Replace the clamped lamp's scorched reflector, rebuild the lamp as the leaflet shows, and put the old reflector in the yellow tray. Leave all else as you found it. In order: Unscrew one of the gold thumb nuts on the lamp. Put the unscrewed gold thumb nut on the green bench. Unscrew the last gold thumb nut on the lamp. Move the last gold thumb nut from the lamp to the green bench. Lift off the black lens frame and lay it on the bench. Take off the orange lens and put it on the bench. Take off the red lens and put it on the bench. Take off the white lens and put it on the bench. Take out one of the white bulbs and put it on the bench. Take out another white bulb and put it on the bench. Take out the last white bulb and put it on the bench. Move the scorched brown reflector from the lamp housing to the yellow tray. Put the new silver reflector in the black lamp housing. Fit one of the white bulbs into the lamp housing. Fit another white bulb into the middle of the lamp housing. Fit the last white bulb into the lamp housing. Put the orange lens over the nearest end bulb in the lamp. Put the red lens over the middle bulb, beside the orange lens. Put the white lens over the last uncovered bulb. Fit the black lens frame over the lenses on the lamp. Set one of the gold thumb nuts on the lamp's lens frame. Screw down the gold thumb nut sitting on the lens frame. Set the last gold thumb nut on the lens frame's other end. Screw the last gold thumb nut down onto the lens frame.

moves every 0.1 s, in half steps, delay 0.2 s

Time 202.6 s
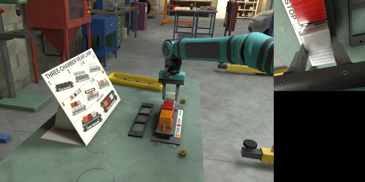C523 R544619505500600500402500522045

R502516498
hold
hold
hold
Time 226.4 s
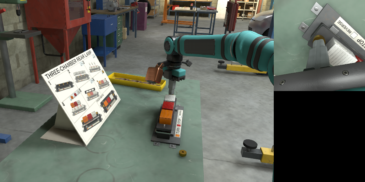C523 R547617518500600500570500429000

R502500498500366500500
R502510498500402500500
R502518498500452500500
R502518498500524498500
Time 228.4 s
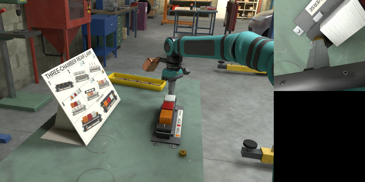C523 R547619519500600500424500435000

R502510496500654498500
R502510496500654498500
R502510496500654500500
R502510496498654500500
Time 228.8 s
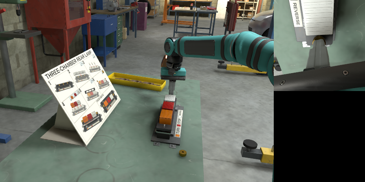C523 R547619519500600500400499502000

R502510496498654500500
R502510496498654500500
R502510496498654500500
R502510496498654500500
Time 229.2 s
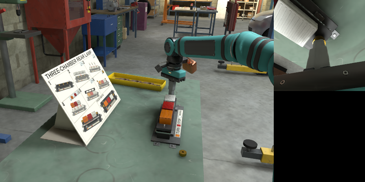C523 R547619519500600500443499582000

R502510498498654500500
R500510498498654500500
R500510498498646500500
R500510498500608500500
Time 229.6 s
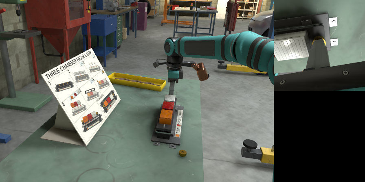C523 R547619518500600501513500599000

hold
hold
hold
hold
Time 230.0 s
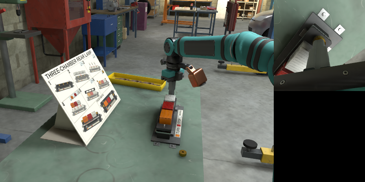C523 R547619518500600500577499564000

hold
R502498498
R502490498500494500500
R502488498500458500500
R502488498500416500500
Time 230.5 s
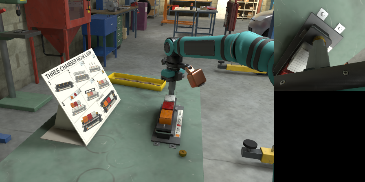C523 R547619518500600500579500561000

R502490498500384500500
R502494498500368500500
R502496498500362500500
R502496498500360500500
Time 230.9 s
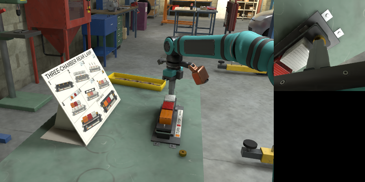C523 R547618518500600500553500585000

R502496498500360500500
R502498498500360500500
R502498498500360502500
R502498498500360502500
